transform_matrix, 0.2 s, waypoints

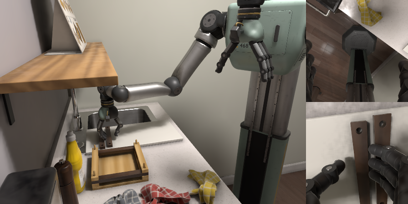R 536 -485 965, 0 1 -100, 86 -52 -1, 35, tips 0 -28 144, 23 26 147, 0 25 147, -23 26 147. L 406 63 1327, 0 0 -100, 0 -100 0, 126, tips 0 76 145, 23 -74 147, 0 -74 147, -23 -74 147. Base. Camera 1057 343 1465, -66 -67 -33, -71 70 -1
right matrix: 0.518 0.855 0.000 0.536 0.855 -0.518 0.010 -0.485 0.009 -0.005 -1.000 0.965; gripper: 0.035; thumb: 0.000 -0.028 0.144; index: 0.023 0.026 0.147; middle: 0.000 0.025 0.147; ring: -0.023 0.026 0.147
left matrix: 1.000 0.001 -0.002 0.406 0.001 -1.000 0.002 0.063 -0.002 -0.002 -1.000 1.327; gripper: 0.126; thumb: 0.000 0.076 0.145; index: 0.023 -0.074 0.147; middle: 0.000 -0.074 0.147; ring: -0.023 -0.074 0.147
base: 0.000 0.000 0.000

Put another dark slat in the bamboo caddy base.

right matrix: 0.517 0.856 0.000 0.537 0.856 -0.517 0.010 -0.486 0.008 -0.005 -1.000 0.965; gripper: 0.036; index: 0.023 0.027 0.146; middle: 0.000 0.027 0.146; ring: -0.023 0.026 0.146
left matrix: 1.000 0.001 -0.001 0.406 0.001 -1.000 0.001 0.063 -0.001 -0.001 -1.000 1.327
